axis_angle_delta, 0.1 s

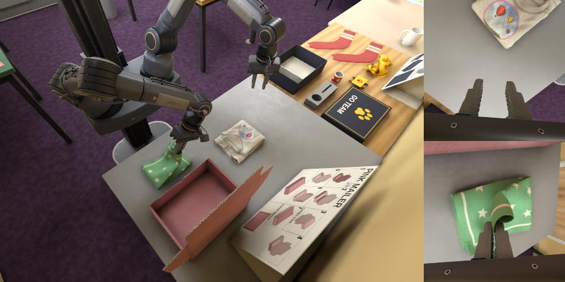R 457 -46 72, -3 -54 -84, -6 -84 54, 3. L 508 344 212, 0 0 -100, -77 -64 0, 31. Base. Camera 867 -265 832, -39 39 -83, 68 73 2

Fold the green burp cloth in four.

right position: 0.1 0.8 -1.7; rotation: -0.98 0.18 0.00 2.6; gripper: 0.0
base: 0.0 0.0 0.0
